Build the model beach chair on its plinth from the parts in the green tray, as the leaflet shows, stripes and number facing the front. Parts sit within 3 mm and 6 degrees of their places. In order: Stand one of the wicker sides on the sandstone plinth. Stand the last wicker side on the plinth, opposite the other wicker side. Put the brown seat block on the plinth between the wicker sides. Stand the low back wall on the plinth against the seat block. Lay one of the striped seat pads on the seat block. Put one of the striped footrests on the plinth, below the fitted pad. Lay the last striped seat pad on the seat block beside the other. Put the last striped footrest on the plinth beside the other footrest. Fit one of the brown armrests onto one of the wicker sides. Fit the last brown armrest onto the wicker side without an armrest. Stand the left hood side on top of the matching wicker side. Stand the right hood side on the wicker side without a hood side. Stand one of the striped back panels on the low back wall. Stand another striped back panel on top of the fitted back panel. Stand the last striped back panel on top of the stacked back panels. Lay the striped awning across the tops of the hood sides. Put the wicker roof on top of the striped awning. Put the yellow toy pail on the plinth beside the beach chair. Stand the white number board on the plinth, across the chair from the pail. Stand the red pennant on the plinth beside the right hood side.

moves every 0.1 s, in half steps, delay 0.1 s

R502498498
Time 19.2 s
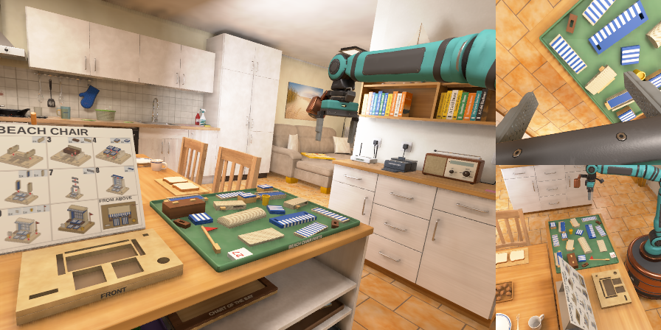C511 R575514471500600500403500478110

B500504500
B500516500
B501532500
B501545500
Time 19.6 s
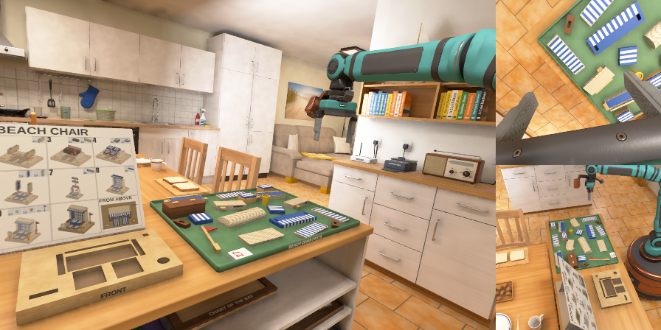C511 R570514469500600500403500478110

B502554500
B502558500
B501558500
B501552500
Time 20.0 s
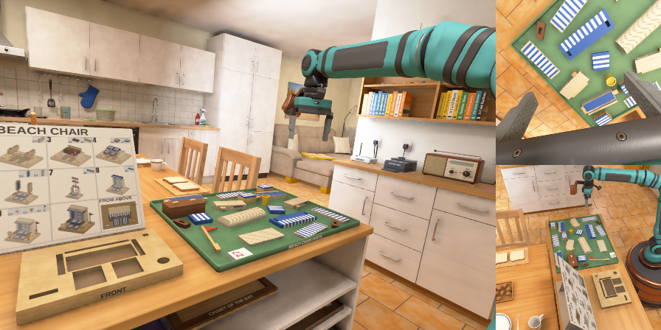C511 R546514465500600500403500478110

B501541500
B501526500
hold
R506496499
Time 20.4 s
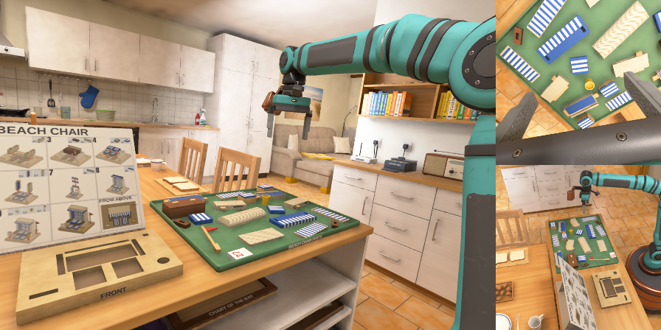C511 R534514462500600500403500478110

hold
hold
hold
hold
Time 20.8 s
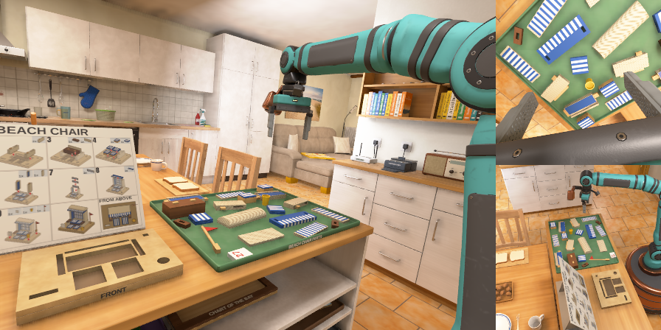C511 R534514462500600500403500478110

R502496500500500500460
R505488503503496504460
R512484510507492507460
R525494524517482517500
R540514541530470527500
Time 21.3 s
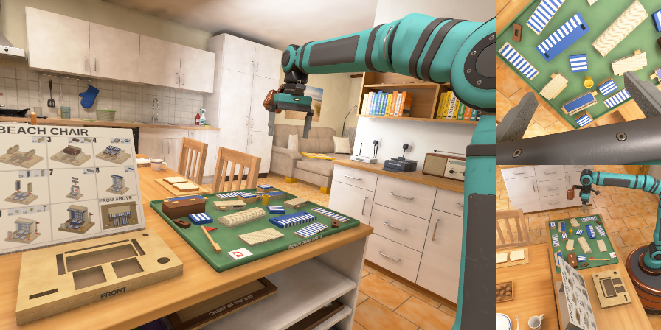C511 R536512464497600503404498474093

R556552559544458537460
R566586571554450541460
R569614574560450539475
R566630571564454535500
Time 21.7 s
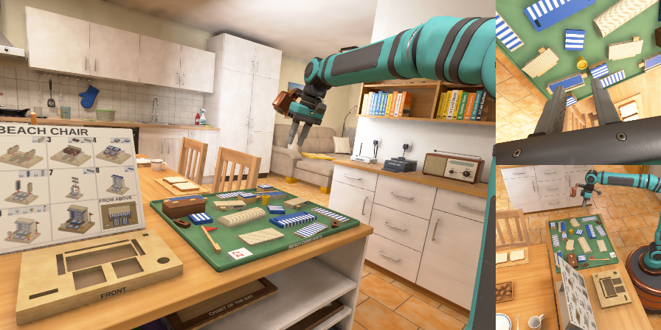C511 R545524475472593524415488448028

R561642562559462530500
R555650553553468525500
R544652540544476518500
R535648532535484512500
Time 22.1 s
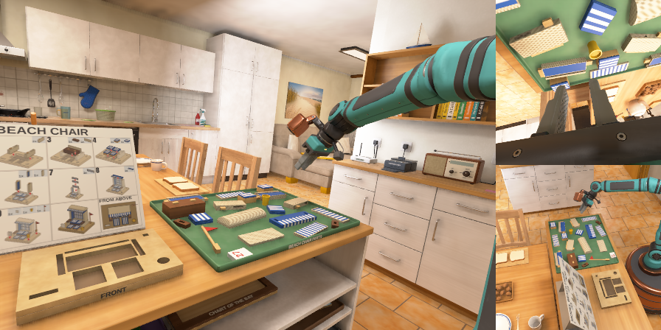C511 R553547484452577542430494429028

R524630520523490506500
R516610511513494504500
R509582504
R504558499504500501500
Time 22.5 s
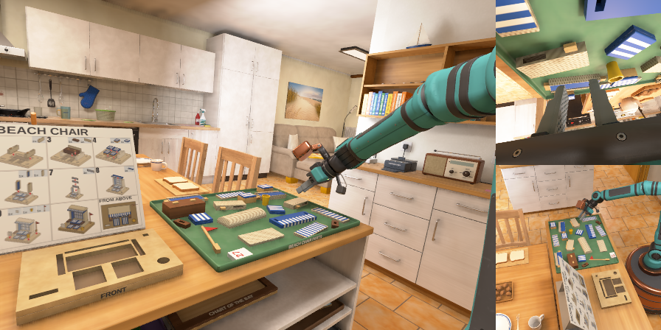C511 R556566487447571547433499426028

R502532498502500500500
hold
hold
hold
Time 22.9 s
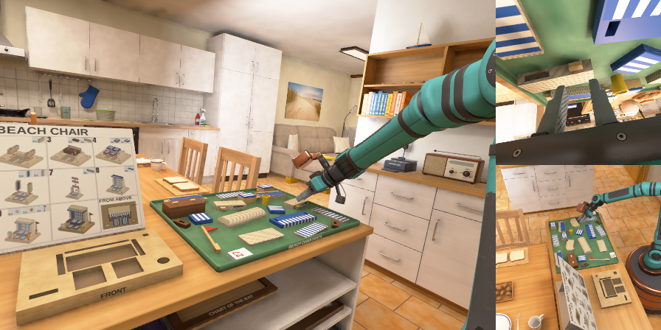C511 R556571487447571547433500426028

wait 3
R500496498
hold
R499496496
hold
hold
R498506498
R498518498
R498532498
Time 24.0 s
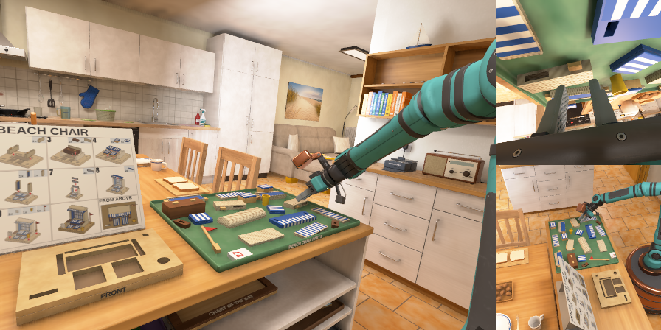C511 R556571487447571547433500426028

R500542498
R500538498
R500528498
R500514498
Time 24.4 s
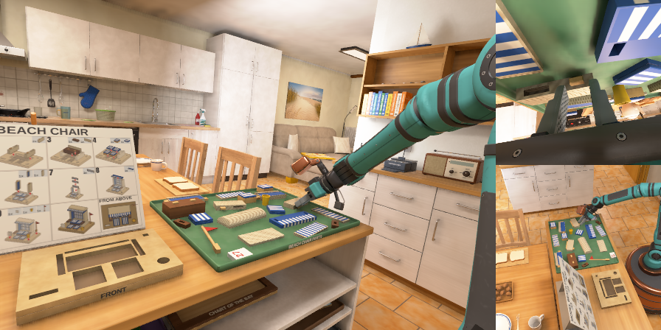C511 R556577487447571547433500426028

R500508498500500500472
hold
hold
hold
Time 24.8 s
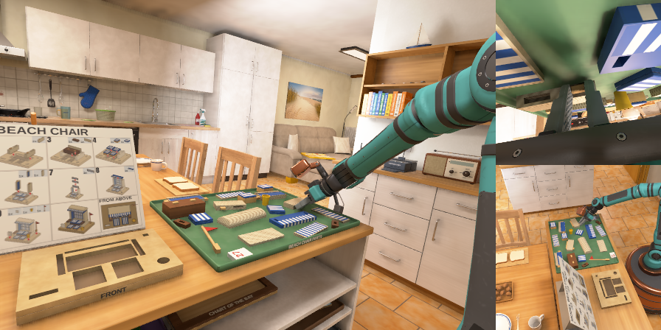C511 R556579487447571547433500426017

R500498498
R500484498
R497468494
R482444481502498491500
R464430462507494482500
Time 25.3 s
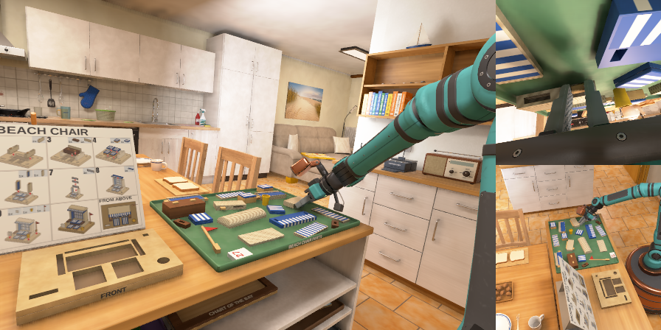C511 R555575486448571547433500426017

R435426435511488470500
R412432411512482457500
R394442392515478448500
R388450383514474444500
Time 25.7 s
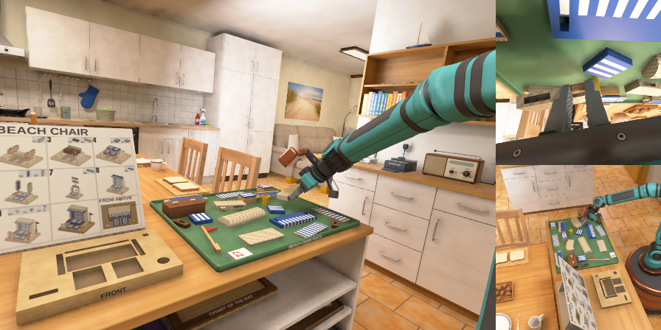C511 R543565474460578548442518421017

R386458381514472444500
R386464383510472445500
R387470385508472444500
R389472385506472444500
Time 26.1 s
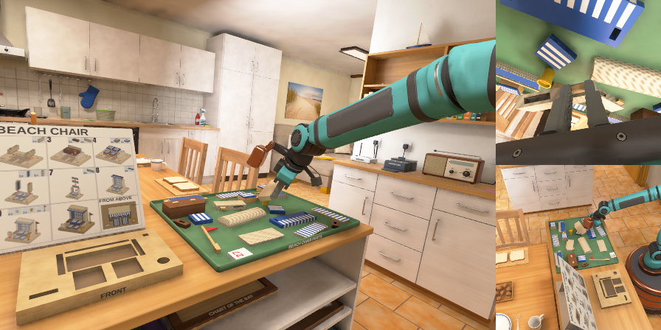C511 R525559455479585548463539415017

R388476383504472444500
R388478383501472443500
R386482381499470443500
R384484380497470442500
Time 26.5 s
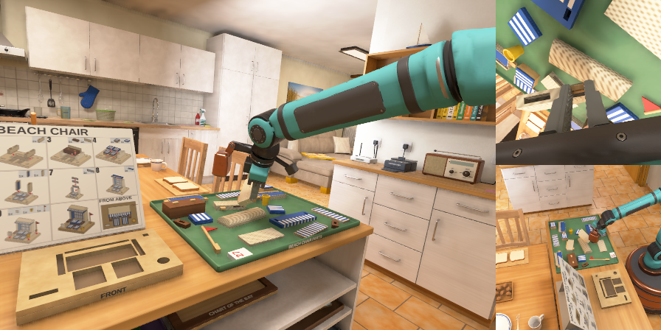C511 R506556436499587549491548413017

R381486376495470440500
R379486374491470441500
R379490374488470439500
R381492374487472439500
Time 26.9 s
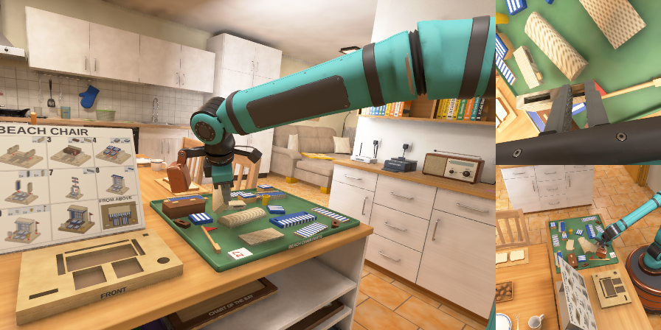C511 R487554417519586548522544413017

R381494374485472440500
R381496374483472440500
R385502375481474441500
R390506380479476443500
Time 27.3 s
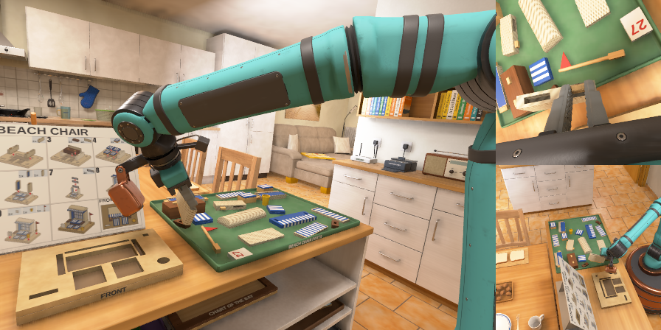C511 R467553397539580546547526416017

R403512394481480451500
R419518414482484459500
R443522437486490470500
R466526462490494481500
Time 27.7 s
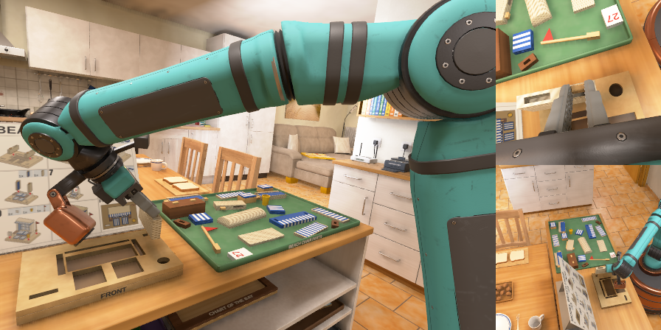C511 R453555382553572544560505420017

R484522481
R497514493497500496500
R499506496498500498500
hold
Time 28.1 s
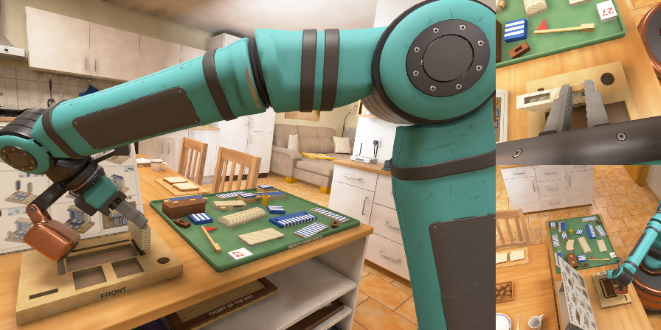C511 R451558380556571543560501420017

hold
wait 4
R504498499
hold
hold
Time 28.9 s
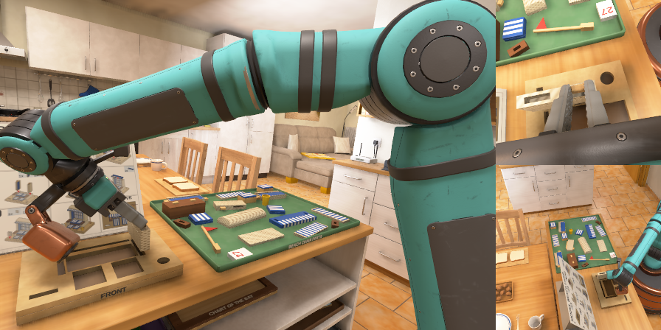C511 R451559380556571543561500420017

R504496499
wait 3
R502500498
R502504498
R502508498
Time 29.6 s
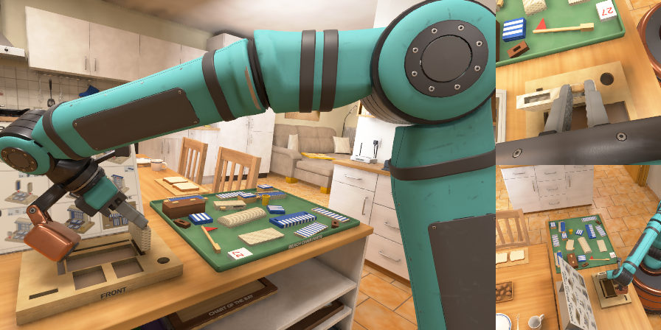C511 R451559380556571543561500420017

R502510498
R502510498
R502512498
R502512498
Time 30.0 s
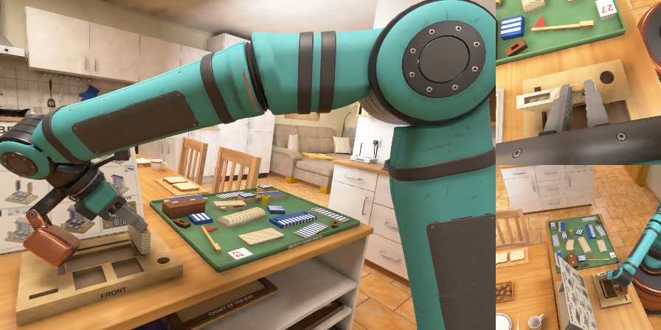C511 R451561379556571543561500420017

R502512500
R502508500
hold
hold
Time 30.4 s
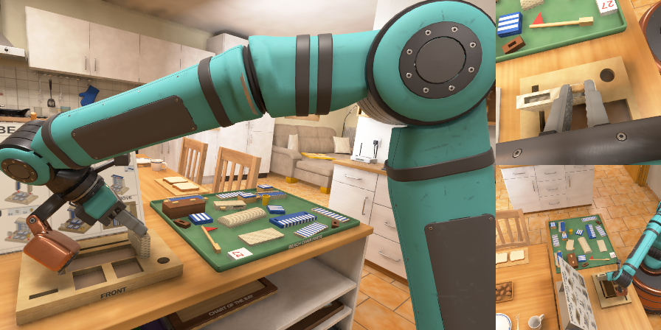C511 R451563379556571543561500420017

R502496500
hold
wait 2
R502498498500500500510
R502498498500500500507
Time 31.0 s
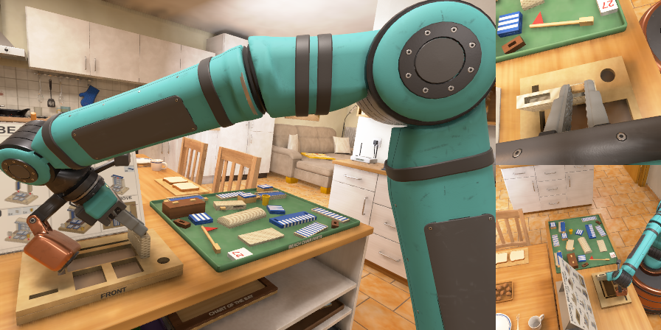C511 R451563380556571543561500420027

hold
R502488498
R504474497
R504456501502502502500
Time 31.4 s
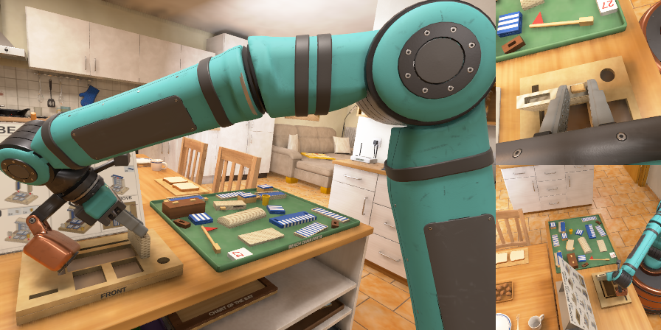C511 R451562379556571543561500420024

R507446507505502503500
R513446526511510514500
R525456554522520528500
R541468588534532549500
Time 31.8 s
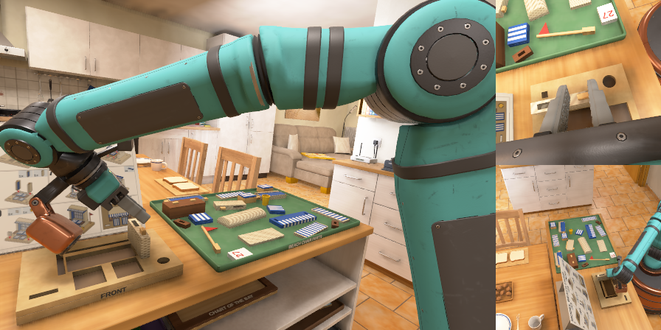C511 R452554383553572544557508418024

R555480618543544567504
R562492637548552581500
R567500650547558589500
R568508654544562593500
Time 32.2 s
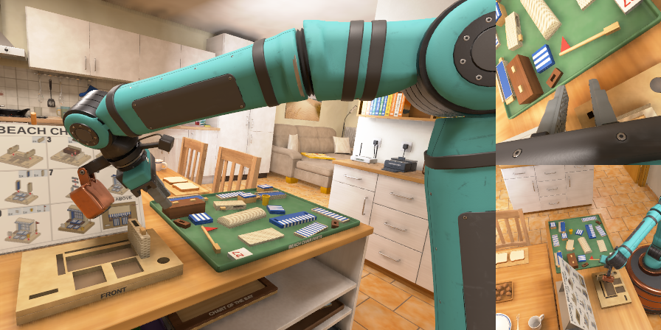C511 R461552404536579550522545413028

R568512654541564596500
R568518654535564597500
R570520654531562598500
R570526654525562599500
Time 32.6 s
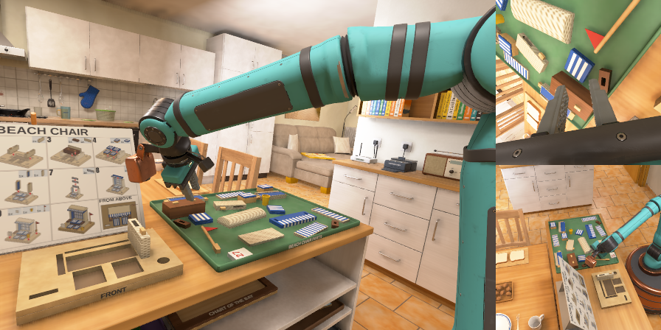C511 R471555429512581557464557427028

R569530652519560600500
R566534644512558597500
R562540635507552592500
R552544616505544580500
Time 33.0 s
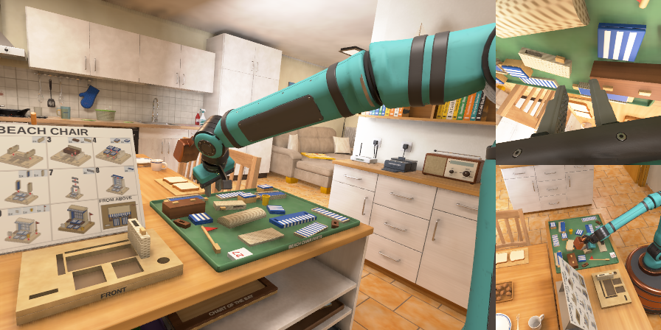C511 R482561453489577563418529451028

R544548593502536567500
R533546565501524547500
R522540539501516528500
R512528520501508514500
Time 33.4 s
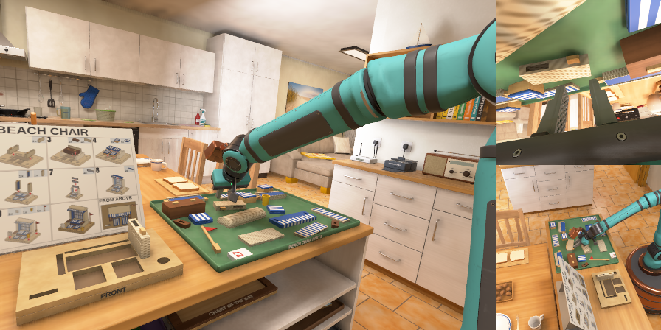C511 R487569465477571566406502465028

hold
hold
hold
hold
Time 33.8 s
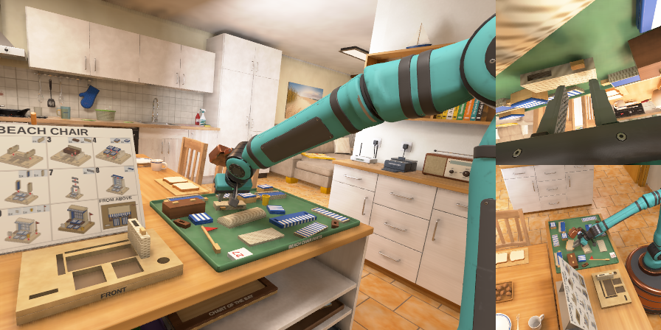C511 R488571467477571567406500467028

R499508496500496500500
R497518493500494500500
R497530493500494500500
R497538494
R500536498
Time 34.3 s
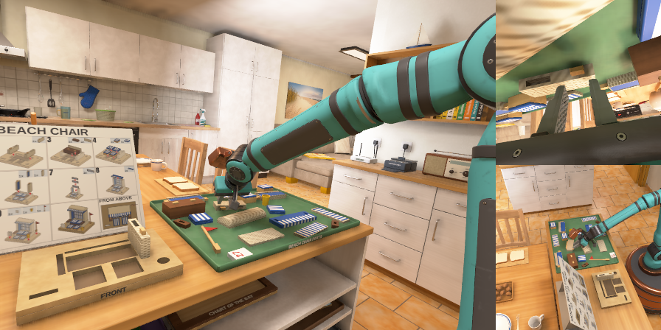C511 R487574466475571566407500464028

R502530498
hold
R502506498500498502472
R502500500
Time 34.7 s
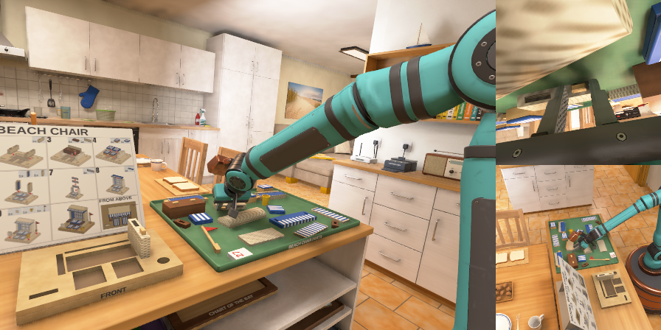C511 R487579466475571566407500464028

hold
R502498500500500500500
R502496500
R502484500
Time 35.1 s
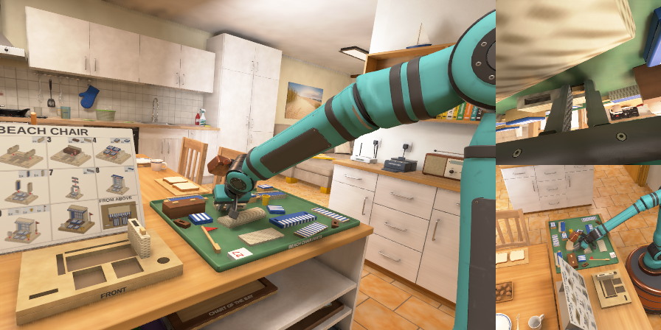C511 R487579466474571566407500463017

R502466498
R499434492502498498500
R493410483502496491500
R475396456502488477500
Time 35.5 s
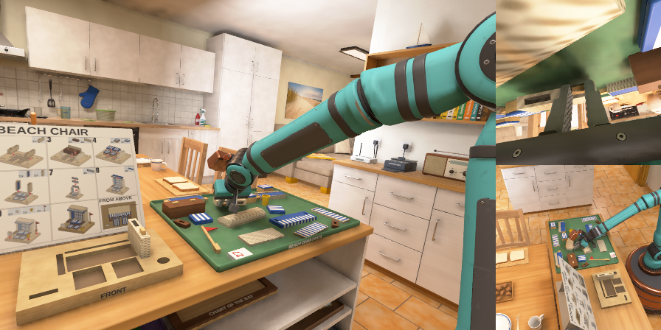C511 R486571465475571566407501463017

R458394427503480461500
R440406395502470445500
R428420377500464435500
R421436364498460427500
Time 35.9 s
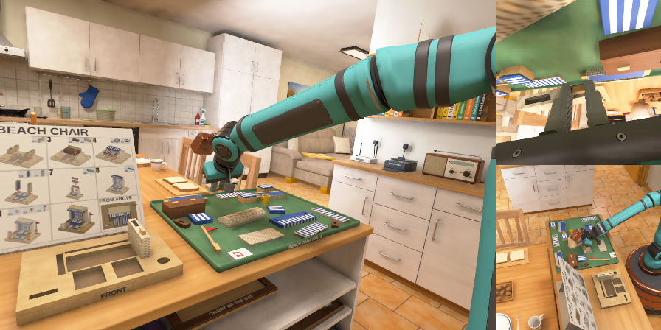C511 R478556451485575564417525451017

R418448357496456425500
R415458353492454424500
R415466351487454423500
R413474350486454423500
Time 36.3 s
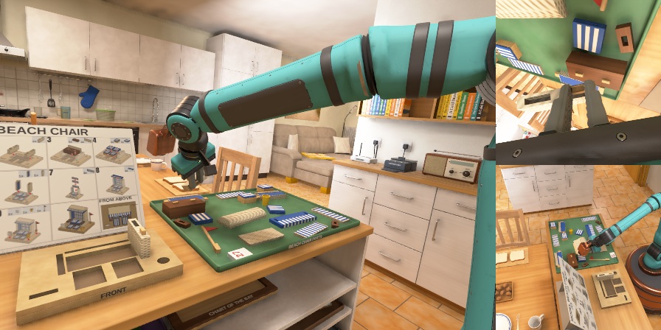C511 R465549428502580560448553432017

R413480350481452422500
R412484348478452425500
R412490348476452425500
R412496348472452426500
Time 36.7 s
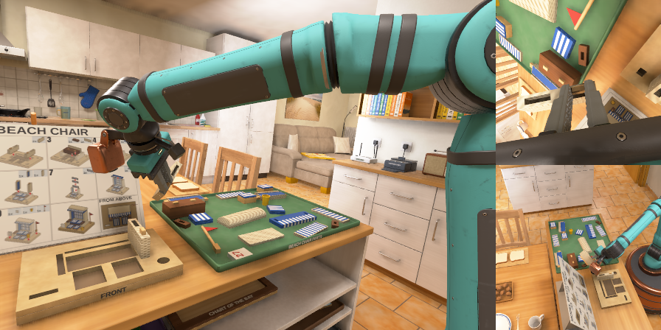C511 R450546404521581555493558419017

R412500348470452426500
R413506350466454427500
R415514351462456430500
R418524357461460434500
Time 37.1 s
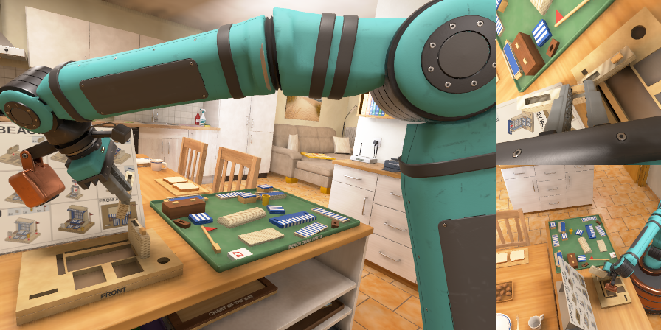C511 R436547380539577549536537414017

R424534368462462440500
R437542392468470449500
R452550418475478462500
R472546448483486477500
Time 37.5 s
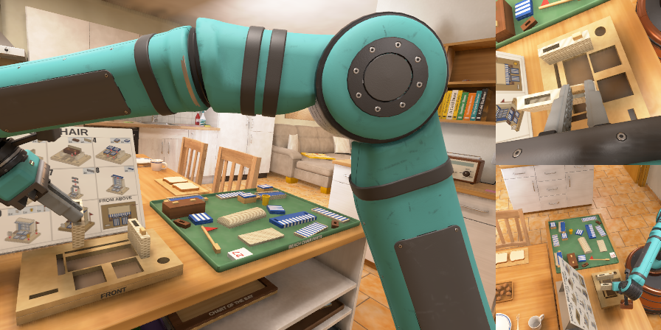C511 R425553362553572544558507419017

R487540472492494487500
R496524489
R499514496
hold
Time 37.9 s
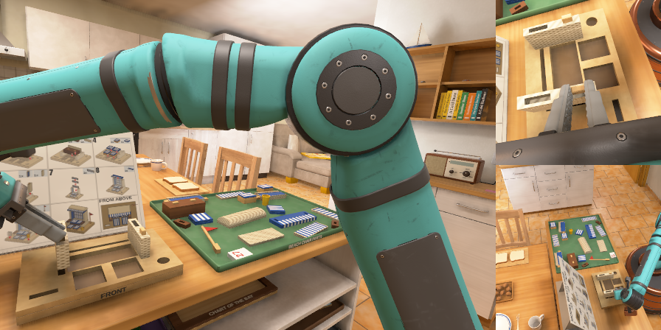C511 R423558358556571543560500420017

hold
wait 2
R502500498
R500504498498500502500
R500510498
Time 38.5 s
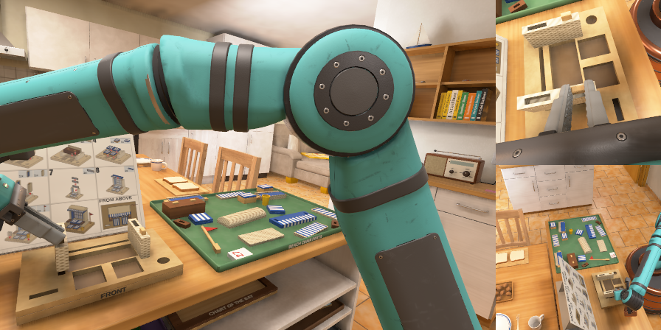C511 R423559358556571543560500420017

R502512498
R502512498
R504512497
R502512498
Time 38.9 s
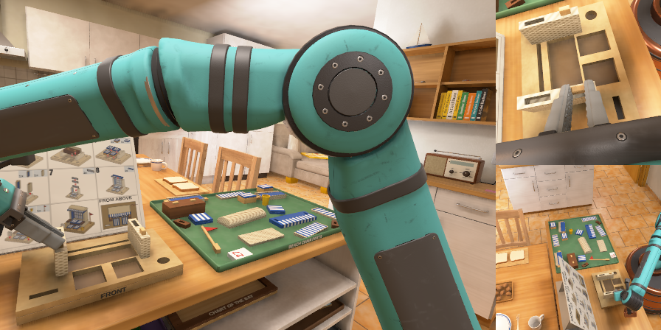C511 R423562358556571542560500420017

hold
hold
hold
R502500500500500500510
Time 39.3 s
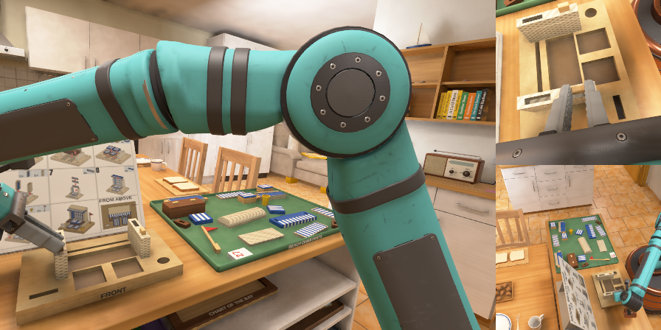C511 R423563358556571542560500420017

R502500500500500500507
hold
hold
R504490499
R504476499
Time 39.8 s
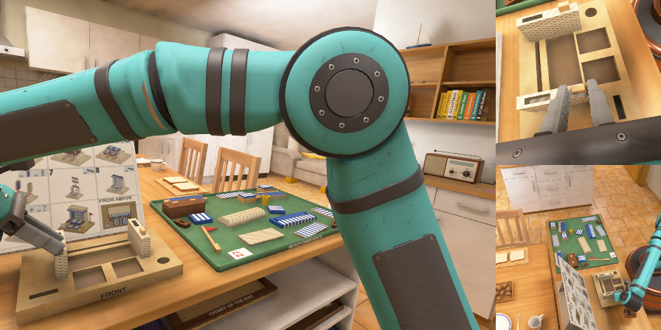C511 R423563358556571542560500420024

R506460509498500502500
R514452530495500507500
R526450562490500512500
R541452596487500517500
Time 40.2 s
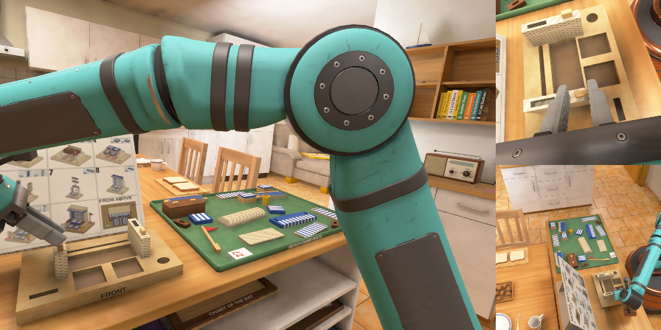C511 R424558361555573541560500420024

R549456621484498521500
R557460638480498526500
R558466646479498528540
R559470650479498528540
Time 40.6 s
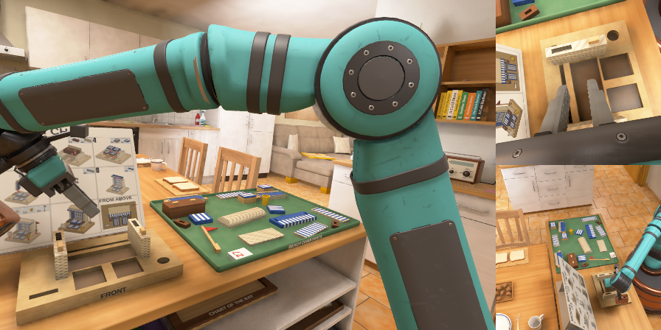C511 R431551380545582534561499421024

R559474650479498528540
R559478652481498528523
R561482651481498528500
R561484651481498528500
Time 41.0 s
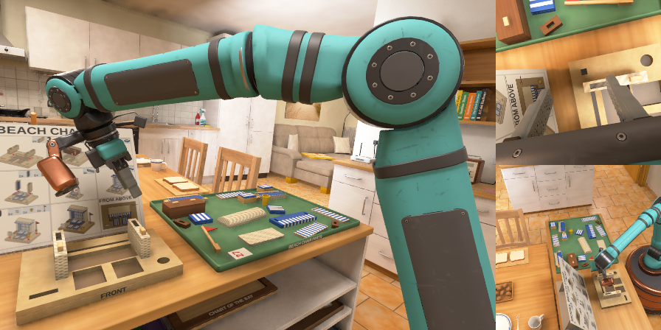C511 R440548405531592523562499421068

R559488652479498528500
R560490654479498528500
R559494650481498528500
R558500644483498528500
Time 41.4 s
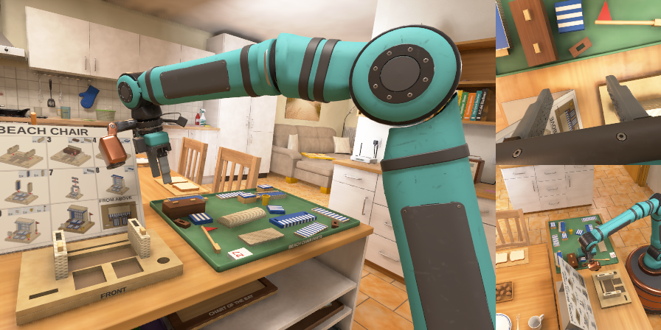C511 R449546429517598511563498422068

R553508630484498525500
R545518611486498521500
R534532583488498514500
R522548551494498509500
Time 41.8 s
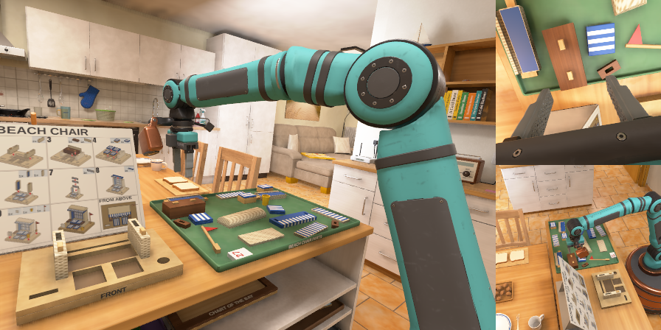C511 R457548450503600502564499423068

R511564526
R506578509500500502500
R502576502
R502562500
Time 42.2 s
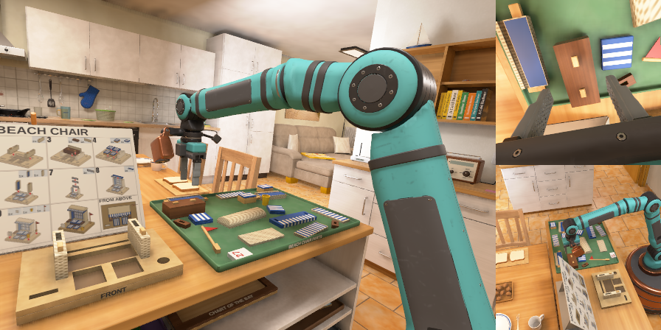C511 R459559455500600500564500423068

R504540497
R504520497
hold
hold
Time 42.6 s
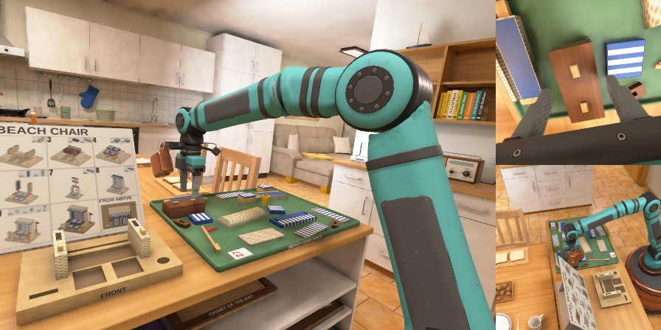C511 R459566455500600500564500423068

hold
R502508500
R502522502
R502540502
